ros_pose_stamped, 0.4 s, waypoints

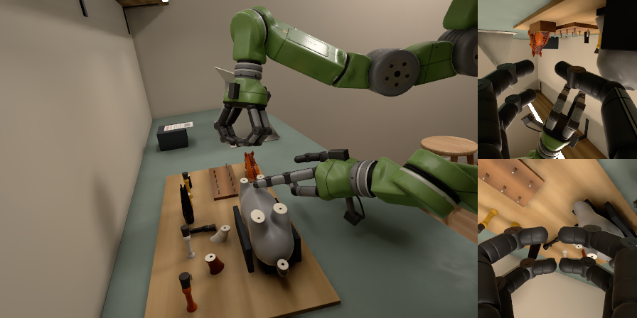R 573 -299 143, 28 17 -94, -58 81 -2, 9, tips 18 -16 129, 18 9 128, -18 9 128, -18 -9 128. L 495 -213 97, 36 -90 -23, 93 37 0, 21, tips 18 4 145, 18 -33 147, -18 -33 146, -18 101 130. Base. Camera 733 260 359, -24 -89 -38, -94 31 -12
right_pose: {position: {x: 0.5728, y: -0.2992, z: 0.1430}, orientation: {x: -0.303, y: 0.938, z: 0.041, w: 0.163}}
right_gripper: {position: 0.0087}
right_thumb: {thumb_x: 0.0184, thumb_y: -0.0159, thumb_z: 0.1287}
right_index: {index_x: 0.0184, index_y: 0.0088, index_z: 0.1276}
right_middle: {middle_x: -0.0184, middle_y: 0.0090, middle_z: 0.1277}
right_ring: {ring_x: -0.0184, ring_y: -0.0089, ring_z: 0.1277}
left_pose: {position: {x: 0.4945, y: -0.2130, z: 0.0972}, orientation: {x: 0.440, y: 0.648, z: -0.349, w: 0.514}}
left_gripper: {position: 0.0213}
left_thumb: {thumb_x: 0.0184, thumb_y: 0.0044, thumb_z: 0.1451}
left_index: {index_x: 0.0184, index_y: -0.0329, index_z: 0.1468}
left_middle: {middle_x: -0.0184, middle_y: -0.0328, middle_z: 0.1465}
left_ring: {ring_x: -0.0184, ring_y: 0.1012, ring_z: 0.1305}
base: {forward: 0.0000, left: 0.0000, turn_left: 0.000}

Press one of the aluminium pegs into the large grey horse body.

right_pose: {position: {x: 0.5973, y: -0.3294, z: 0.0900}, orientation: {x: -0.506, y: 0.852, z: 0.069, w: 0.115}}
right_gripper: {position: 0.0155}
right_thumb: {thumb_x: 0.0184, thumb_y: -0.0158, thumb_z: 0.1305}
right_index: {index_x: 0.0184, index_y: 0.0157, index_z: 0.1309}
right_middle: {middle_x: -0.0184, middle_y: 0.0157, middle_z: 0.1309}
right_ring: {ring_x: -0.0184, ring_y: -0.0157, ring_z: 0.1309}
left_pose: {position: {x: 0.4944, y: -0.2128, z: 0.0976}, orientation: {x: 0.439, y: 0.649, z: -0.349, w: 0.514}}
left_gripper: {position: 0.0217}
left_thumb: {thumb_x: 0.0184, thumb_y: 0.0048, thumb_z: 0.1453}
left_index: {index_x: 0.0184, index_y: -0.0330, index_z: 0.1467}
left_middle: {middle_x: -0.0184, middle_y: -0.0331, middle_z: 0.1467}
left_ring: {ring_x: -0.0184, ring_y: 0.1034, ring_z: 0.1287}
base: {forward: -0.0002, left: -0.0002, turn_left: 0.000}
